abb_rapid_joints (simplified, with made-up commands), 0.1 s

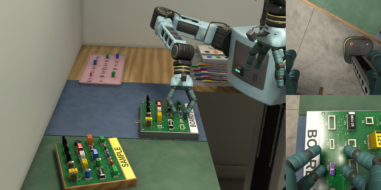R joints 107 41 -105 125 -94 52 -66, 409 -1 61, 23 45 -86, 89 -45 1, 34, tips 19 -27 131, 19 24 130, -19 21 131, -19 -21 131. L joints 169 47 -146 73 -51 115 -81, 403 403 355, 0 0 -100, 0 -100 0, 112, tips 19 66 131, 19 -66 131, -19 -66 131, -19 66 131. Torso joints 632. Base. Camera 1200 1217 755, -42 -81 -40, -90 44 5
T_ROB_R: MoveAbsJ [107.3,40.8,-104.5,125.5,-93.6,51.8,-66.1], v10, fine, tool0;
T_ROB_R: g_MoveTo 34.1;
T_ROB_R: Set_thumb [18.7,-26.5,130.8];
T_ROB_R: Set_index [18.6,23.8,130.4];
T_ROB_R: Set_middle [-18.6,21.1,130.8];
T_ROB_R: Set_ring [-18.6,-21.3,130.8];
T_ROB_L: MoveAbsJ [168.7,46.5,-146.3,72.5,-50.6,115.0,-80.7], v10, fine, tool0;
T_ROB_L: g_MoveTo 111.7;
T_ROB_L: Set_thumb [18.6,66.1,131.1];
T_ROB_L: Set_index [18.6,-66.1,131.0];
T_ROB_L: Set_middle [-18.6,-66.1,131.0];
T_ROB_L: Set_ring [-18.6,66.1,131.0];
Set_torso [631.6];
Set_base [0.0,0.0,0.0];

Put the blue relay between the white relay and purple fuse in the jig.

T_ROB_R: g_MoveTo 35.2;
T_ROB_R: Set_thumb [18.7,-25.7,131.2];
T_ROB_R: Set_index [18.6,25.7,130.8];
T_ROB_R: Set_middle [-18.6,23.9,131.1];
T_ROB_R: Set_ring [-18.6,-25.0,131.2];
Set_base [-0.1,0.0,0.0];
